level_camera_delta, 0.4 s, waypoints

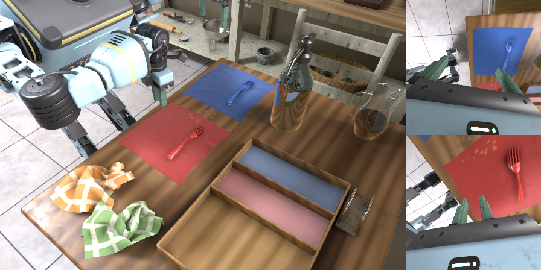R -139 595 752, 0 100 -1, 61 0 -79, 26. L 34 465 1057, 0 100 0, 61 0 -79, 110. Base. Camera 1446, 0 71 71, 100 0 0

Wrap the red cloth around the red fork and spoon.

R506501473500497500500 L503514458500496500485 B500500500
